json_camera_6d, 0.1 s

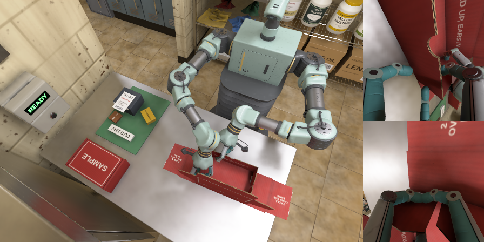R 83 248 963, -9 76 64, 78 -35 52, 2, tips 0 -9 130, 5 0 131, -13 -1 133. L 164 164 977, -41 80 44, -10 45 -89, 48, tips 0 32 133, 28 -16 132, -29 -12 132. Base. Camera 985, -7 -48 -88
{"right": {"position": [0.083, 0.248, 0.963], "rotation": [-0.614, -0.549, 0.567, 0.784, -0.346, 0.515], "gripper": 0.002, "thumb": [0.000, -0.009, 0.130], "index": [0.005, 0.000, 0.131], "middle": [-0.013, -0.001, 0.133]}, "left": {"position": [0.164, 0.164, 0.977], "rotation": [0.906, 0.409, 0.105, -0.098, 0.446, -0.890], "gripper": 0.048, "thumb": [0.000, 0.032, 0.133], "index": [0.028, -0.016, 0.132], "middle": [-0.029, -0.012, 0.132]}, "base": [0.000, 0.000, 0.000]}

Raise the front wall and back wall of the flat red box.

{"right": {"position": [0.084, 0.248, 0.969], "rotation": [-0.619, -0.499, 0.606, 0.775, -0.265, 0.574], "gripper": 0.012, "thumb": [0.000, 0.007, 0.118], "index": [-0.015, -0.009, 0.108], "middle": [0.016, -0.009, 0.107]}, "left": {"position": [0.164, 0.168, 0.980], "rotation": [0.910, 0.402, 0.105, -0.094, 0.446, -0.890], "gripper": 0.048, "thumb": [0.000, 0.032, 0.133], "index": [0.028, -0.016, 0.132], "middle": [-0.030, -0.010, 0.133]}, "base": [0.000, 0.000, 0.000]}
